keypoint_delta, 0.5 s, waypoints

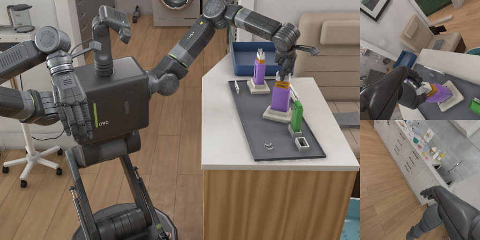R -272 556 899, 0 100 0, 44 0 -90, 96, tips 15 -12 123, 21 106 124, 4 106 125, -13 107 122, -28 104 102. L 379 674 1409, -14 99 9, -48 1 -88, 17, tips 15 -30 124, 24 -62 125, 6 -62 126, -10 -42 56, -22 -42 51. Base. Camera 862, -1 52 85, 100 3 0

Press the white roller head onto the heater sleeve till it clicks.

R499500500 L498523500508500514493501487t502474491i498513496m499512494r500499500l500500500 B500500500
